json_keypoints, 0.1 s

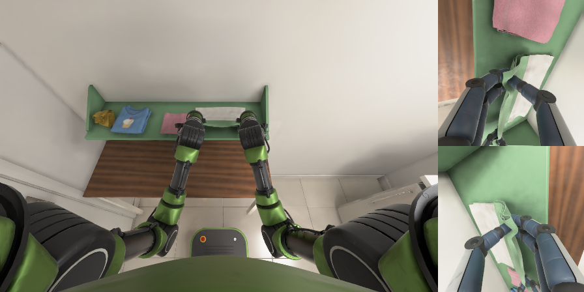R 592 -108 1222, 52 5 -85, -85 12 -51, 0, tips 0 -6 145, 12 6 147, -12 5 148. L 592 90 1222, 52 -5 -85, 85 11 51, 0, tips 0 4 145, 12 -8 148, -12 -5 148. Base. Camera 102 0 1833, 52 0 -85, 0 -100 0
{"right": {"points": [529.8, -114.2, 1324.6, 600.4, -109.5, 1227.1, 583.4, -107.2, 1217.0], "thumb": [0.0, -5.7, 144.6], "index": [11.5, 5.7, 146.5], "middle": [-11.5, 5.1, 147.6]}, "left": {"points": [529.5, 96.0, 1324.5, 600.2, 90.9, 1227.2, 583.1, 88.7, 1217.0], "thumb": [0.0, 4.1, 144.6], "index": [11.5, -8.2, 147.9], "middle": [-11.5, -5.3, 147.9]}, "base": [0.0, 0.0, 0.000]}

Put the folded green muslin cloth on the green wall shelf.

{"right": {"points": [519.0, -114.3, 1313.4, 593.7, -109.6, 1219.1, 577.1, -107.2, 1208.2], "thumb": [0.0, 16.5, 131.9], "index": [11.5, -13.5, 136.9], "middle": [-11.5, -16.0, 136.8]}, "left": {"points": [518.6, 96.0, 1313.4, 593.4, 90.9, 1219.2, 576.8, 88.6, 1208.2], "thumb": [0.0, -18.2, 131.4], "index": [11.5, 13.8, 136.6], "middle": [-11.5, 16.7, 136.0]}}
